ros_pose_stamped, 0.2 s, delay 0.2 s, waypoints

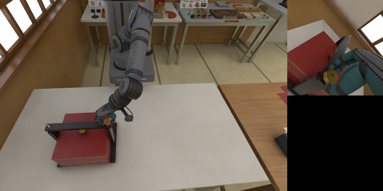R 528 -80 215, 0 0 -100, -3 -100 0, 27, tips 9 18 104, 20 57 106, 6 58 106. Base. Camera 840 23 754, -63 9 -77, 10 99 4
pose: {position: {x: 0.5283, y: -0.0798, z: 0.2148}, orientation: {x: 1.000, y: -0.013, z: 0.001, w: 0.002}}
gripper: {position: 0.0267}
thumb: {thumb_x: 0.0088, thumb_y: 0.0181, thumb_z: 0.1037}
index: {index_x: 0.0202, index_y: 0.0572, index_z: 0.1059}
middle: {middle_x: 0.0056, middle_y: 0.0576, middle_z: 0.1058}
base: {forward: 0.0000, left: 0.0000, turn_left: 0.000}

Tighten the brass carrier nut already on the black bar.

pose: {position: {x: 0.5170, y: -0.1020, z: 0.2457}, orientation: {x: 0.993, y: 0.117, z: 0.002, w: 0.002}}
gripper: {position: 0.0498}
thumb: {thumb_x: 0.0125, thumb_y: 0.0089, thumb_z: 0.1048}
index: {index_x: 0.0192, index_y: 0.0702, index_z: 0.1049}
middle: {middle_x: 0.0056, middle_y: 0.0696, middle_z: 0.1048}
base: {forward: -0.0005, left: 0.0010, turn_left: 0.000}
